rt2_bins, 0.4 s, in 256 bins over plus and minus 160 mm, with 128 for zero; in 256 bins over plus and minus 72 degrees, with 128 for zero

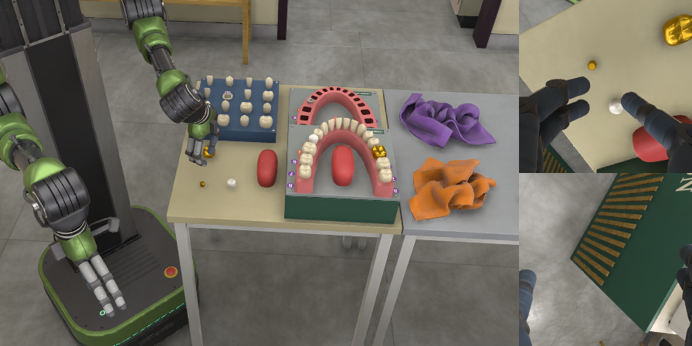R 618 -221 212, 53 0 -85, 85 0 53, 126, tips 0 -75 146, 12 74 147, -12 74 147. L 313 217 92, 0 1 -100, -32 95 1, 28, tips 0 23 145, 12 -22 147, -12 -22 146. Base. Camera 1276 -369 1153, -55 44 -71, 62 79 1

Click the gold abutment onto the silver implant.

0 128 128 128 128 128 128 0 128 128 128 128 128 128 128 128 128 128 124 127 128 128 128 197 128 128 128 128 128 128 128 128 128 128 128 128
